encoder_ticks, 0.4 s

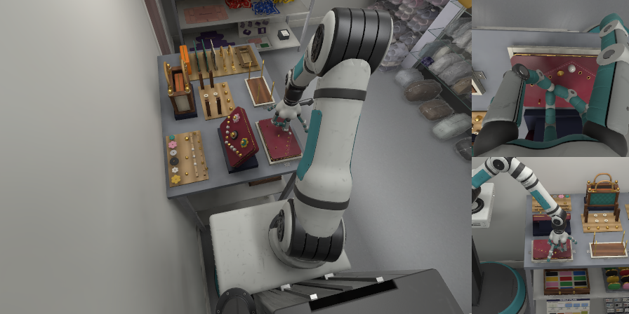R joints 19 38 105 0 37 -147, 556 -168 68, 0 0 -100, -63 78 0, 9, tips 0 -12 132, 101 -33 138, 8 11 132, -7 11 132, -102 -33 138. Torso joints 755. Base. Head -12 60. Camera 8 172 825, 49 -10 -87, -21 -98 0
2260,2476,3243,2046,2472,372,9,0,-12,132,101,-33,138,8,11,132,-7,11,132,-102,-33,138,755,0,0,2048,1913,2731

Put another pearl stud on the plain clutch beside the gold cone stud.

2260,2500,3241,2046,2450,372,7,0,-11,131,102,-33,138,7,10,131,-7,9,132,-101,-33,138,755,0,0,2048,1913,2731
